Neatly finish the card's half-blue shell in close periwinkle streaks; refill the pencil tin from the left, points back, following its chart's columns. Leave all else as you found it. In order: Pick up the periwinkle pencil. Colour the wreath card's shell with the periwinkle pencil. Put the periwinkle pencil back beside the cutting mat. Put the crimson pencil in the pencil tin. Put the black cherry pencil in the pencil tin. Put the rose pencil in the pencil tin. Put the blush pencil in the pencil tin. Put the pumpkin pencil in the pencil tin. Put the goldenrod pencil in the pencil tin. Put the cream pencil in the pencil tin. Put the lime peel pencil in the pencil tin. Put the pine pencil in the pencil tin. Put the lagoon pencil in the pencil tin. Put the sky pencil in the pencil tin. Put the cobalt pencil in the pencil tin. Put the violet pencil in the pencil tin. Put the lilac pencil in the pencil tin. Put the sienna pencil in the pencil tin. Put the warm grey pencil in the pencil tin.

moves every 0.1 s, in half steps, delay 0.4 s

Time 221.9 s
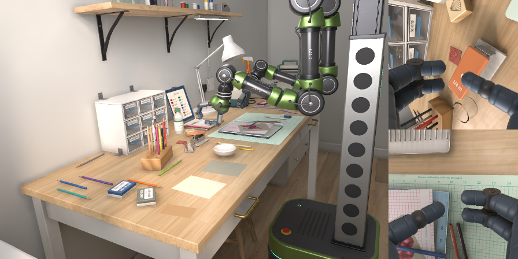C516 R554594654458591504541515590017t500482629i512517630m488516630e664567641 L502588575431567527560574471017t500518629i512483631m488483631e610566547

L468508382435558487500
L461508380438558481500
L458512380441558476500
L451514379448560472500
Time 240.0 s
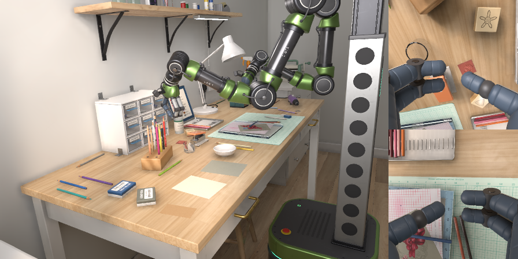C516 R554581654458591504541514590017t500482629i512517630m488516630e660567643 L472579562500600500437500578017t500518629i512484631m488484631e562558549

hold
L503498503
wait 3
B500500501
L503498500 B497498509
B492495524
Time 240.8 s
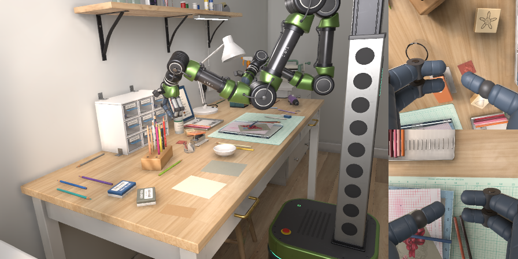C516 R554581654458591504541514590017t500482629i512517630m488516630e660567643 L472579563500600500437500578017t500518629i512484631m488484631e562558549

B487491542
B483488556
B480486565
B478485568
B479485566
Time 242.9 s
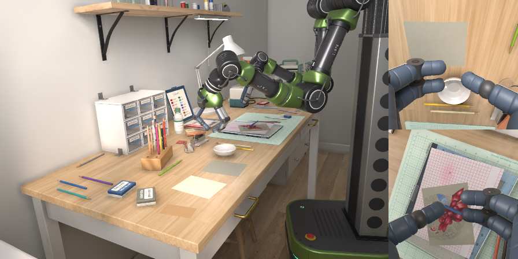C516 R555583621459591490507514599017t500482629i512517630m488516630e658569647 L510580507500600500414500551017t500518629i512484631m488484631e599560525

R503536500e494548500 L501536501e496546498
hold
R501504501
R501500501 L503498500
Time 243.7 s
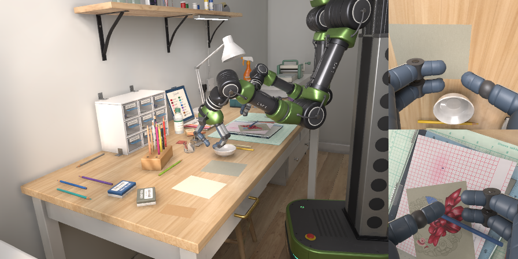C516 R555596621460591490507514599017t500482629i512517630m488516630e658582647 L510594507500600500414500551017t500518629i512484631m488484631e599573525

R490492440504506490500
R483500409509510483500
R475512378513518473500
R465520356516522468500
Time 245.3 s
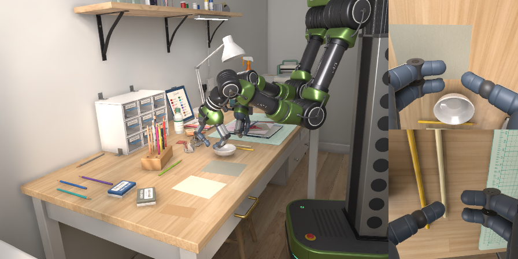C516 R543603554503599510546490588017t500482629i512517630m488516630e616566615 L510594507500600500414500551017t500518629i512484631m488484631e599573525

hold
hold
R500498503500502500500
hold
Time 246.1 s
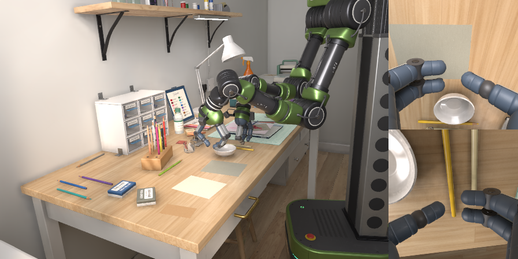C516 R544605546504600508549491587017t500482629i512517630m488516630e615564612 L510594507500600500414500551017t500518629i512484631m488484631e599573525

R503520500499498501500
R503530500
R501532501
R501528501
R501520501
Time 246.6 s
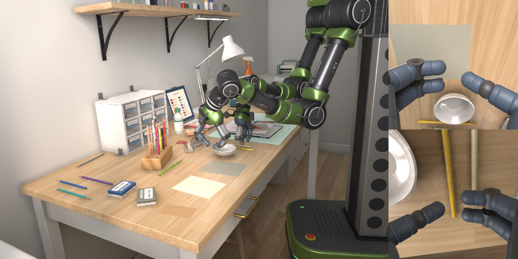C516 R544607546504600508549491587017t500482629i512517630m488516630e615565612 L510594507500600500414500551017t500518629i512484631m488484631e599573525

R501512501
hold
hold
hold
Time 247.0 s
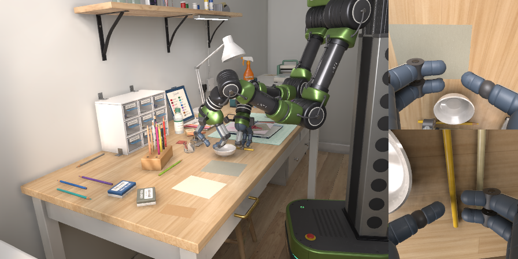C516 R543612546504600507548492587017t500482629i512517630m488516630e615565613 L510594507500600500414500551017t500518629i512484631m488484631e599573525

Rt500503500i500496500m500496500
Rt500504500m500495500
Ri500496500m500495500
Rt500504500i500496500m500495500
Rt500504500i500496500m500495500
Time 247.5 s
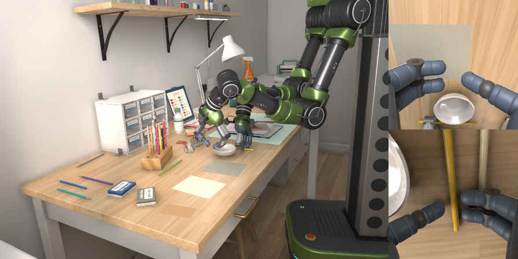C516 R543612546504600507548492587017t500482629i512517630m488516630e616565613 L510594507500600500414500551017t500518629i512484631m488484631e599573525

Rt500504500i500496500m500495500
Rt500504500i500496500m500495500
Rt500504501i500496501m500496500
Rt500499501i500496501m500499500
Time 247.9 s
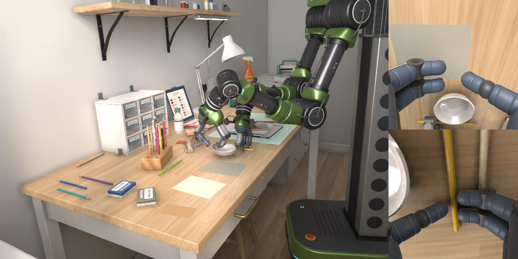C516 R543612546504600507548492587007t500487629i512512630m488510631e616565613 L510594507500600500414500551017t500518629i512484631m488484631e599573525

R501502501t500502498i500499499m500497498
R501504501t500508494i500495496m500492495 L501498501
Rt500513490i500492493m500489493
Rt500513491i500490493m500488492
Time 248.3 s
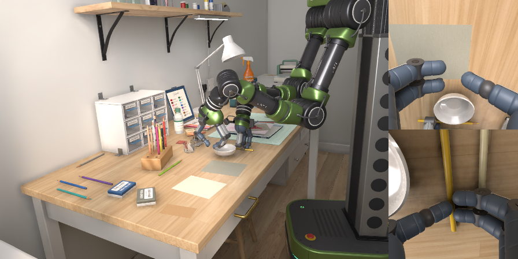C516 R543612546504600507548492587000t500491630i512507631m488507632e616565613 L510594507500600500414500551017t500518629i512484631m488484631e599573525

Rm500487492
hold
hold
R504498502
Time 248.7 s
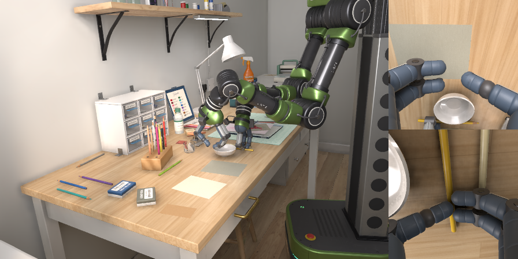C516 R543613546504600507548492587000t500491628i512507630m488507631e616565613 L510594507500600500414500551017t500518629i512484631m488484631e599573525

R504494502
R504488502
R501482501
R501476501
R501470504
R503468511
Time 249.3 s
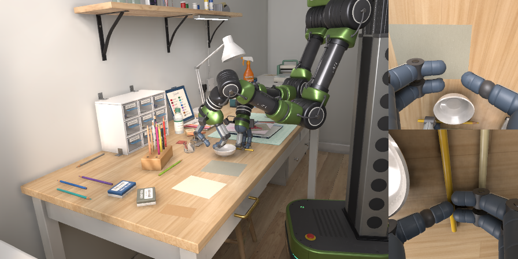C516 R544612546504600507548492587000t500491628i512507630m488507631e616565613 L510594507500600500414500551017t500518629i512484631m488484631e599573525

R504468524
R506468555
R506464588
R501462626m500486490
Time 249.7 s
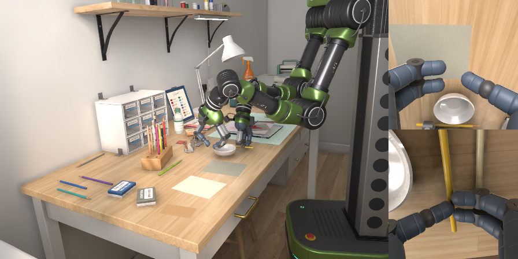C516 R544609547504600507548492587000t500491628i512507630m488507632e615565613 L510594507500600500414500551017t500518629i512484631m488484631e599573525

R492464651499502501500
R476468663497502503500
R462474666497502503500
R444482661497502503500
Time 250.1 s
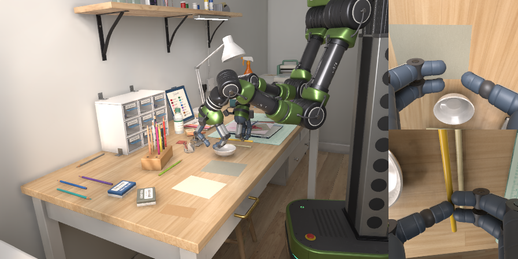C516 R544603556504600507548492587000t500491628i512507630m488507632e618569619 L510594507500600500414500551017t500518629i512484631m488484631e599573525

R428488657497502503500
R416496652494502503500
R408500650493502501500
R407506649494502500500
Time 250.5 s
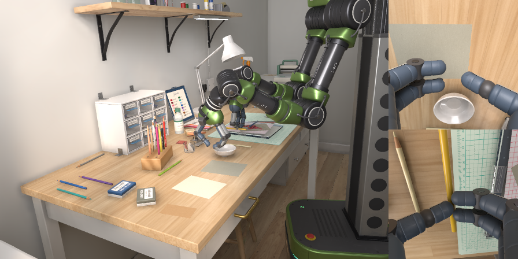C516 R539598582502600505549495587000t500491628i512507630m488507632e619573631 L510594507500600500414500551017t500518629i512484631m488484631e599573525

R409510648494502500500
R419514644496502498500
R429518637497502500500
R447522619499502501500
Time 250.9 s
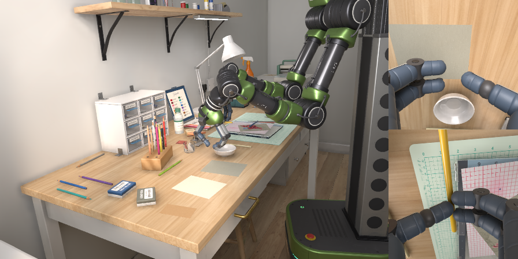C516 R525598607502600501550498587000t500491628i512507630m488507632e611570639 L510594507500600500414500551017t500518629i512484631m488484631e599573525

R462526597
R479526565t500512493m500486489
R489524538
R498516518500500500500
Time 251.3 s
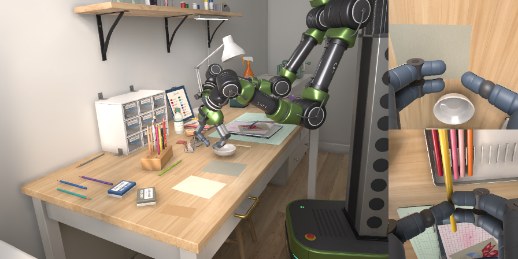C516 R511601630503600499551500586000t500491628i512507630m488507632e602565648 L510594507500600500414500551017t500518629i512484631m488484631e599573525

hold
hold
hold
hold
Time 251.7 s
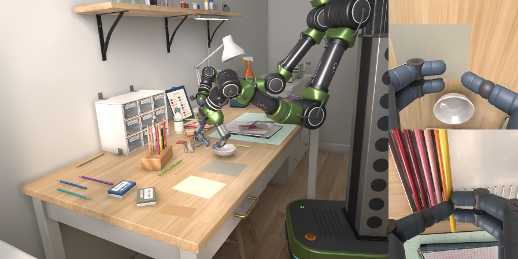C516 R507605641502600499551500586000t500491629i512506630m488506631e600563651 L510594507500600500414500551017t500518629i512484631m488484631e599573525

hold
R501498499
Rt500513491i500491495
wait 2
R501508501
R503516503
R504524504
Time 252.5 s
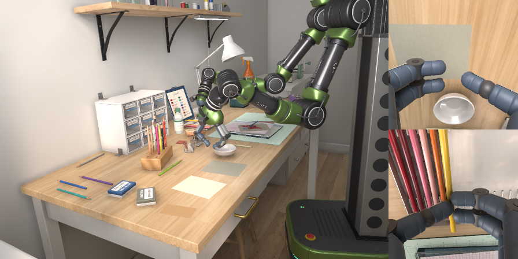C516 R507606641502600499551500586000t500491629i512506630m488506631e600563651 L510594507500600500414500551017t500518629i512484631m488484631e599573525

R504524504
R504520504
R503514503
R503508503
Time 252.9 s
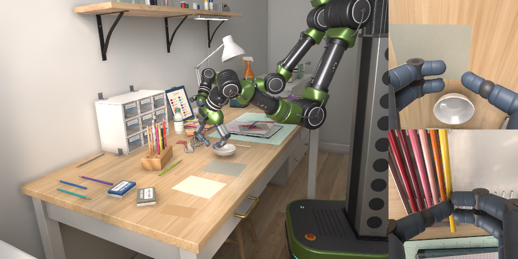C516 R507607641502600499551500586000t500491629i512506630m488506631e600563651 L510594507500600500414500551017t500518629i512484631m488484631e599573525

Rt500510494i500494497m500489493
Rt500504498i500498499m500496498
Rt500499500i500501500m500501500
R503500500t500498500i500502500m500502500
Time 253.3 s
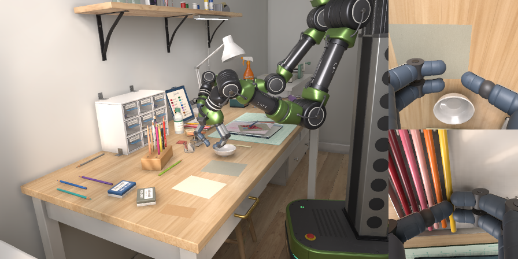C516 R507610642502600499551500586000t500491629i512506629m488506631e601564651 L510594507500600500414500551017t500518629i512484631m488484631e599573525

Rt500496500i500505501m500504500
Rt500495500i500505500m500505500
Ri500506501m500507500
Rm500505500
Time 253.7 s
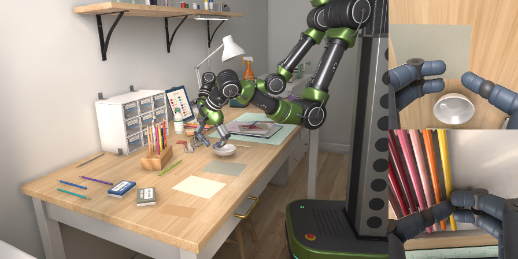C516 R507611642502600499551500586000t500491629i512506629m488506631e601564652 L510594507500600500414500551017t500518629i512484631m488484631e599573525

R501498501t500499501
Rt500499501
Ri500501500
hold
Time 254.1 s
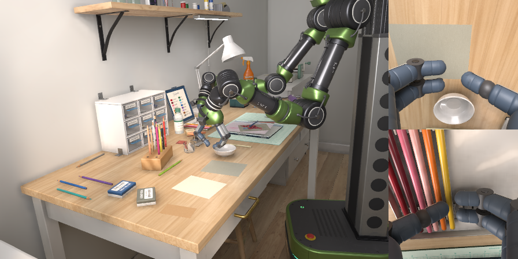C516 R507611642502600499551500586009t500486629i512512630m488512631e601564651 L510594507500600500414500551017t500518629i512484631m488484631e599573525

hold
R503488492t500498501
R506474478t500496501i500503500m500502500
R516460441
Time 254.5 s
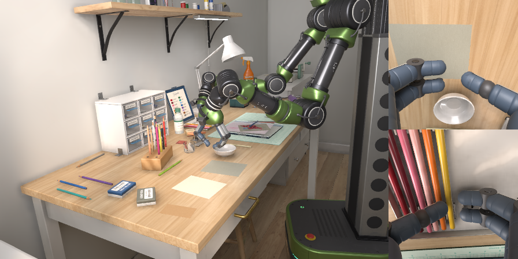C516 R507611642502600498551500586012t500486629i512514630m488514631e601564652 L510594507500600500414500551017t500518629i512484631m488484631e599573525

R526452406500498500500t500498500i500502500
R540454368503498500500
R551462344
R559478330504498502500
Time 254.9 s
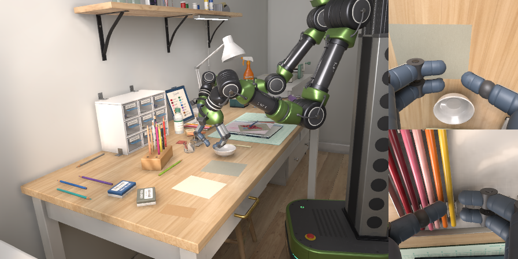C516 R508609640502600498551500586015t500483630i512515630m488515631e601564650 L510594507500600500414500551017t500518629i512484631m488484631e599573525

R564490326
R567500326501498501500
R564504326500498503500
R559506330
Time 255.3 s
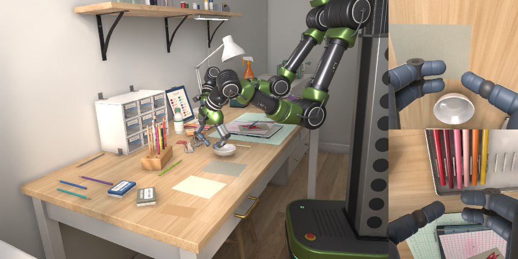C516 R514602618502600500551499586017t500482630i512517631m488516631e606567641 L510594507500600500414500551017t500518629i512484631m488484631e599573525

R554506339497498503500
R543506360
R533508383
R522512419
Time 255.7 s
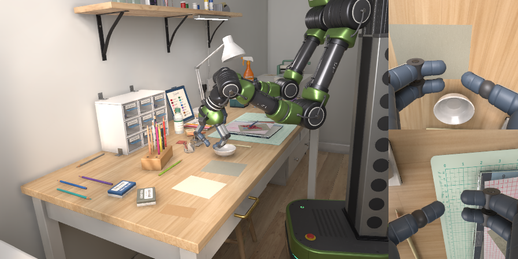C516 R524602589501600502550498587017t500482630i512517631m488516631e612569630 L510594507500600500414500551017t500518629i512484631m488484631e599573525

R514512451
R508510476
hold
hold
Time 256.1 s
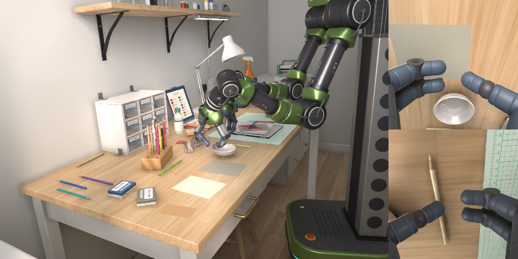C516 R531604566500600501549499587017t500482630i512517631m488516631e613567622 L510594507500600500414500551017t500518629i512484631m488484631e599573525

hold
R503510503
R503520503499498501500
R503530503
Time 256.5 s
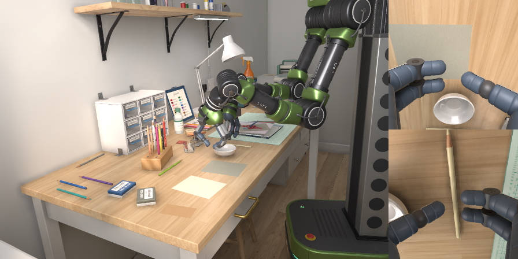C516 R532605562500600500549500587017t500482630i512517631m488516631e613567621 L510594507500600500414500551017t500518629i512484631m488484631e599573525

R500530503
R501526501
R501520501
R501512501
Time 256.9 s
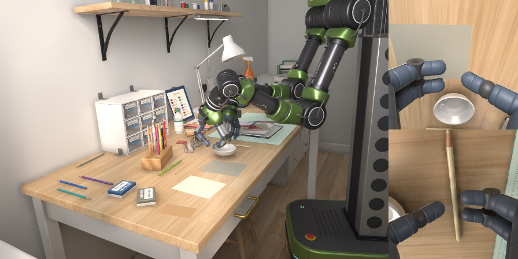C516 R532608562500600500548500587017t500482630i512517631m488516631e614568621 L510594507500600500414500551017t500518629i512484631m488484631e599573525

R501506501
hold
hold
Rt500505499i500496500m500495499
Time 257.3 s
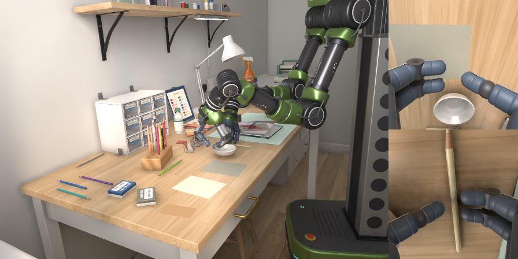C516 R532612562500600500548500588017t500482630i512517631m488516631e614568622 L510594507500600500414500551017t500518629i512484631m488484631e599573525

Ri500495500m500494499
Rt500505500i500495500
Rt500505500i500495500m500495500
Rt500505500i500495500m500495500
Rt500505500i500495500m500495500
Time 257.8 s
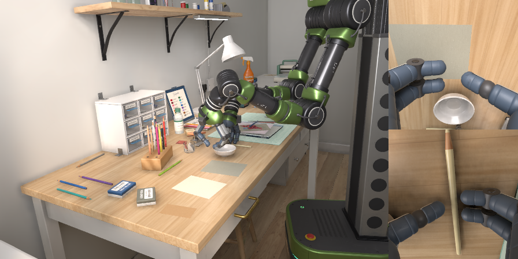C516 R532612562500600500548500588013t500484629i512515631m488514631e614568622 L510594507500600500414500551017t500518629i512484631m488484631e599573525

Rt500505500i500495500m500495500
Rt500502499i500499499m500498499
Rt500507495i500495496m500494496
Rt500511490i500490493m500490492
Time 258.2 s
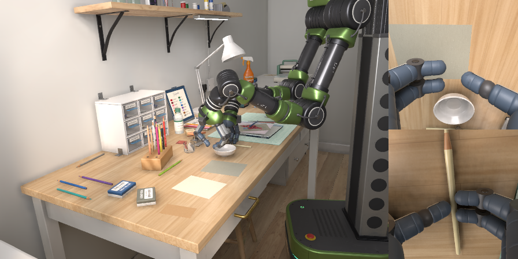C516 R532612562500600500548500588001t500490629i512509631m488508630e614568622 L510594507500600500414500551017t500518629i512484631m488484631e599573525

Rt500513490i500489493m500488492
R503500500t500514490i500488493m500487492
R503502500
hold
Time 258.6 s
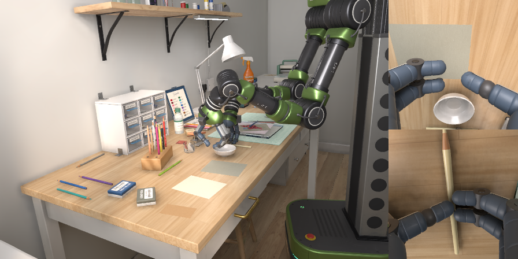C516 R532612562500600500548500588000t500492629i512508631m488507631e614568622 L510594507500600500414500551017t500518629i512484631m488484631e599573525

hold
R501498501
R501494501
R501490501
R501482501
